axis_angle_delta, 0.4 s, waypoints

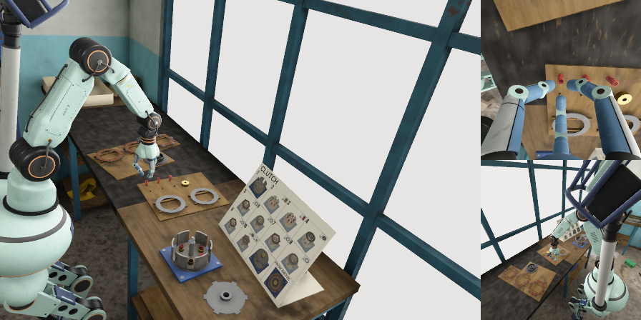R 383 75 69, -1 0 -100, 87 -50 -1, 23, tips 0 -19 147, 17 10 147, -17 10 147. Base. Camera -160 -1184 922, 56 68 -48, 81 -57 15

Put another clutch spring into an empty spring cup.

position: 0.1 0.1 -3.4; gripper: 2.3; thumb: 0.0 0.0 0.0; index: 0.0 0.0 0.0; middle: 0.0 0.0 0.0
base: 0.0 0.0 0.0
